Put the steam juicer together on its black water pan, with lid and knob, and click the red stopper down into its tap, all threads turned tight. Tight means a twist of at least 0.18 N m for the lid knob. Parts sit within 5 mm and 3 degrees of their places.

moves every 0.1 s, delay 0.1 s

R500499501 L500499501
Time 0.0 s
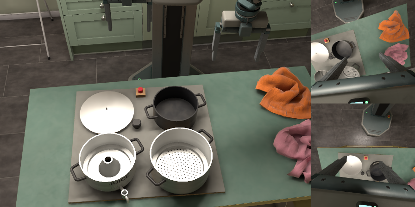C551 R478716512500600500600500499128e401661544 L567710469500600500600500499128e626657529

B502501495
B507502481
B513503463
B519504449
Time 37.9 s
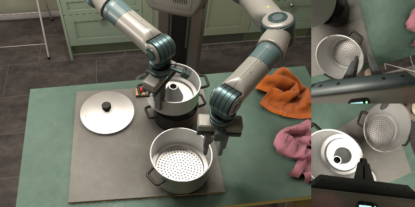C551 R507747447500600500448500415003e456677516 L549757408500600500600500496036e598686479

R508501506
hold
hold
hold
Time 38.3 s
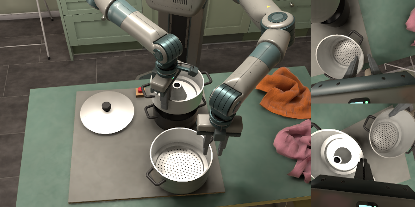C551 R511748448501600500454500411003e458678516 L549757408500600500600500496036e598686479

hold
R499503502501499500500
R500510502
R500519502
R500524502
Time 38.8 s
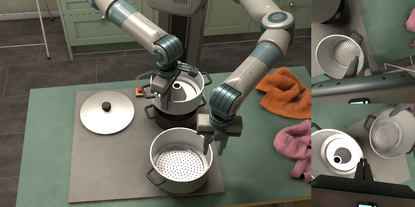C551 R511750448500600500455500411003e458680516 L549757408500600500600500496036e598686479

R499523502
R499520502
R499515503
R500511503
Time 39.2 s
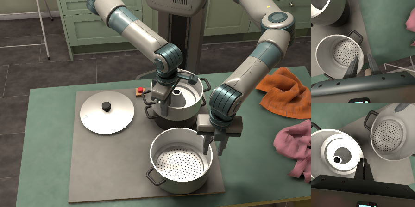C551 R511758448500600500455500411003e458683515 L549757408500600500600500496036e598686479

R500507503
hold
hold
R499500502
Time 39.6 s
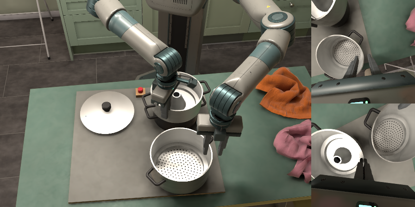C551 R511761448500600500455500411003e457685514 L549757408500600500600500496036e598686479

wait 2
L500505501500499499500
L500513501
L500526502
L500535502
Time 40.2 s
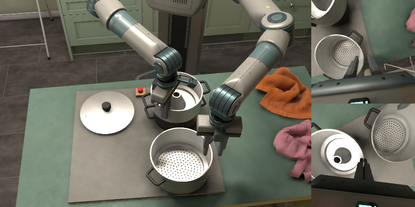C551 R511761448500600500455500411003e457685514 L549758408500600500600500496036e598687479

L500534502
L500526501
L500515501
L500507502
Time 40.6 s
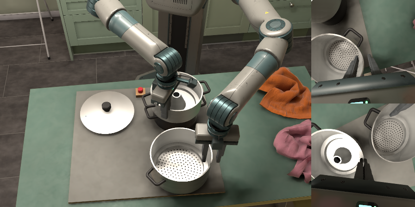C551 R511761448500600500455500411003e457685514 L549770408500600500600500496036e598693478

hold
hold
L499499501
R499501502500500501526 L499499501500500500464
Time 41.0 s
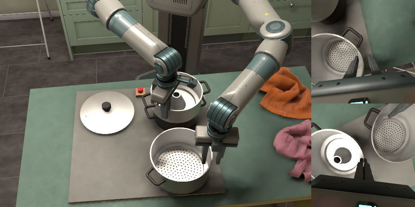C551 R511761448500600500455500411003e457685514 L550772408500600500600500496036e598693478

hold
hold
hold
R499498502
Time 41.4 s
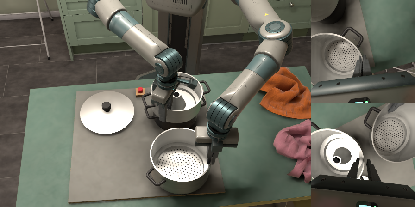C551 R511762448500600500455500411029e458686514 L549772408500600500600500496002e598693478

R499493502
R499486502 L499497502
R500474502 L499492502
R500466502 L499485502
